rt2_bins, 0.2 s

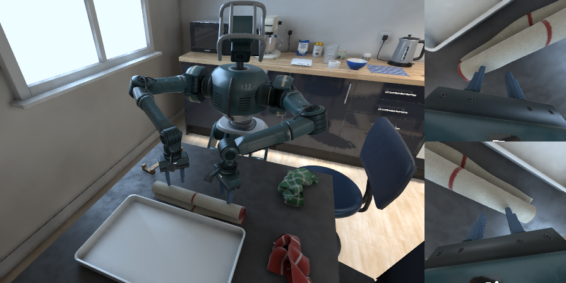R 499 -105 61, 1 0 -100, 64 -77 0, 44. L 502 110 61, 1 0 -100, -65 -76 -1, 44. Base. Camera 1109 299 705, -78 -31 -54, -37 93 0

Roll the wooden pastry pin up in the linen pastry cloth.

0 134 128 123 128 128 128 154 134 128 123 128 128 128 154 128 128 128
